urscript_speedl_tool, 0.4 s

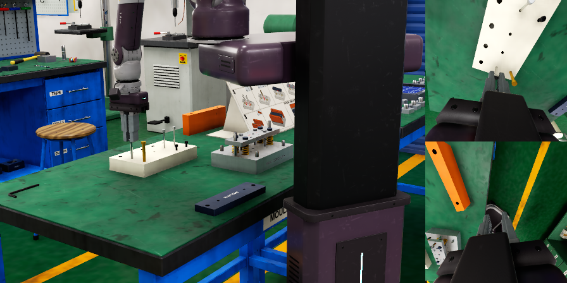R 490 308 1796, -1 100 1, 96 1 -27, 26. L -228 389 1602, 0 100 0, 90 0 -44, 10. Base. Camera 487, 0 25 97, 100 2 0

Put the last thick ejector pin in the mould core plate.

speedl(in_tool([0.000, 0.000, 0.000, 0.00, 0.00, 0.00]), a=5) # right
rq_move(185) # right
speedl(in_tool([0.000, -0.001, -0.050, 0.00, 0.00, 0.00]), a=5) # left
rq_move(255) # left
set_base([0.000, 0.000, 0.000])
